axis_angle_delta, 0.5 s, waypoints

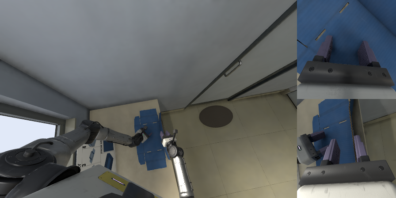R 317 -65 98, 52 57 -64, 50 -80 -32, 36. L 288 65 25, 65 -32 -69, -44 -90 0, 60. Base. Head 23 69. Camera 212 22 997, 33 14 -93, 39 -92 0

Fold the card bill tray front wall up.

right position: 0.4 -0.1 -2.5; rotation: -0.99 0.03 0.11 8.4; gripper: 2.8
left position: -3.0 1.7 2.4; rotation: -0.54 0.09 0.84 13.7; gripper: 4.6
base: 0.0 0.0 0.0
